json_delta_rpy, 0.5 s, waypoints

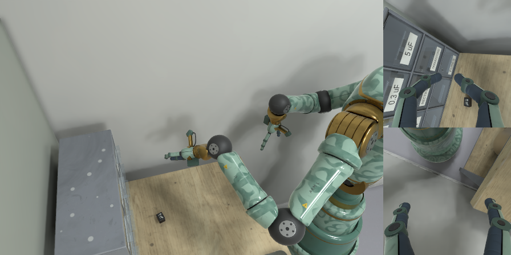R 279 87 97, -3 0 -100, 0 100 0, 83, tips 0 -50 96, 0 49 97. L 394 458 205, 72 43 -55, -11 -71 -70, 14, tips 0 14 96, 0 -11 96. Camera -61 791 893, 52 -48 -71, -68 -74 0

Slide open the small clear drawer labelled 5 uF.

{"right": {"position": {"x": -0.1, "y": -0.4, "z": 0.2}}, "left": {"position": {"x": 29.5, "y": 37.1, "z": 51.0}, "rotation": {"roll": 17.6, "pitch": -1.3, "yaw": -0.5}, "grip": 0.21, "thumb": {"thumb_x": 0.0, "thumb_y": 0.7, "thumb_z": 0.3}, "index": {"index_x": 0.0, "index_y": -2.6, "index_z": 0.7}}}
